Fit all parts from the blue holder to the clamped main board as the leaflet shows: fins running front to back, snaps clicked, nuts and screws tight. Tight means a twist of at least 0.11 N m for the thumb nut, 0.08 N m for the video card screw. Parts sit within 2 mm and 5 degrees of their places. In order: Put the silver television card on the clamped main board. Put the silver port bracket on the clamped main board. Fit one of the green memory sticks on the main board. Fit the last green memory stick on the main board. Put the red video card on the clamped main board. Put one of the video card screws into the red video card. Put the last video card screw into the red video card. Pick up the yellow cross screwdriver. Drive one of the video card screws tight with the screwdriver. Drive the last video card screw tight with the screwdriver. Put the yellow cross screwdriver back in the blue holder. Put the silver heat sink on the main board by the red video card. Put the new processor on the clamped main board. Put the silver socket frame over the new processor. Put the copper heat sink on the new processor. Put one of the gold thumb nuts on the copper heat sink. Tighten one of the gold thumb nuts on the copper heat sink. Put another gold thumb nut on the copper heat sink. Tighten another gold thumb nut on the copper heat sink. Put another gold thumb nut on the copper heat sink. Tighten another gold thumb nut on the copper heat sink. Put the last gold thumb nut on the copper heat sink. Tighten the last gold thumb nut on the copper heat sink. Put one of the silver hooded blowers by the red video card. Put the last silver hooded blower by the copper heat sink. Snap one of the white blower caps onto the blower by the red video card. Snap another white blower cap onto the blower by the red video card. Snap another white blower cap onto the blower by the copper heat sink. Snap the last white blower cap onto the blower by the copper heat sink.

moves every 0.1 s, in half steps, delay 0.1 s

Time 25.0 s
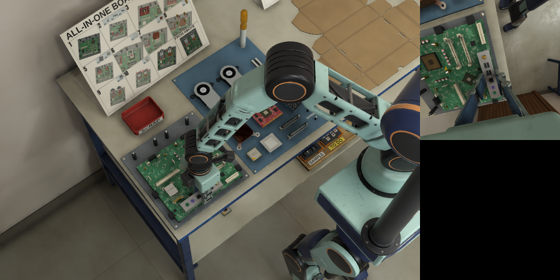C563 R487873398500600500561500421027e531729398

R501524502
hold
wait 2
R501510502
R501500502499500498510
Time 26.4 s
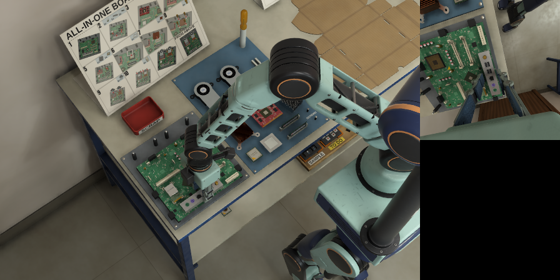C563 R488868399501600499558499419036e534726398

R546478543500562500500e528470504
R557494554500576500500e525478506
R562500558502584499500e522484509
R564500560502586499500e520486510
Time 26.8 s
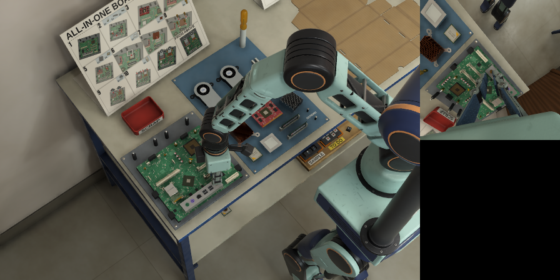C563 R499865408500600499512499401017e540719398

R562500561500586500500e517486512
R561500559500584500500e515488513
R562500558499584498500e514490515
R564500560499586498500e513492517
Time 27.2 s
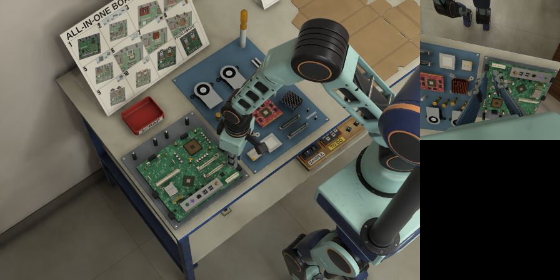C563 R512864421500600500449499414017e545716401

R564500560502586499500e513494520
R562500558502582499500e513496520
R562500558502582499500
R562500558500584500500
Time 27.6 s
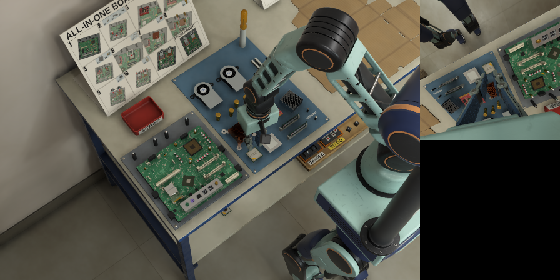C563 R526864433500600499407500463017e548714406

R564500560500584500500
R566502560500584500500
R564502557502584499500
R563500555500582497500
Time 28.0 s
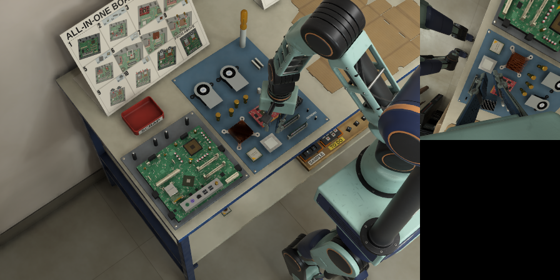C563 R540865446499600499404499527017e551714413

R559500553500578500500
R550502545500566500500
R537512532502546499500
R519522518502526499500
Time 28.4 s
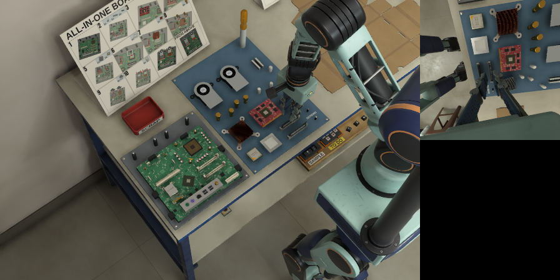C563 R552865457499600499432500574017e552715419

R509520508502512499500
R504512502
R499506498500500500500
R499504498
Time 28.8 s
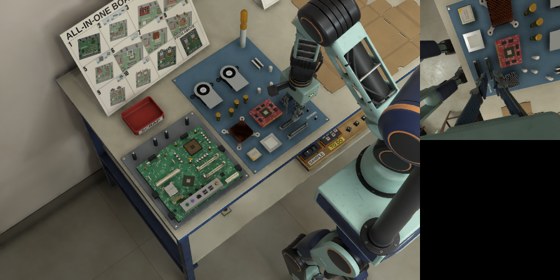C563 R554869458500600500439500579017e551718424

hold
hold
hold
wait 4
R497510500
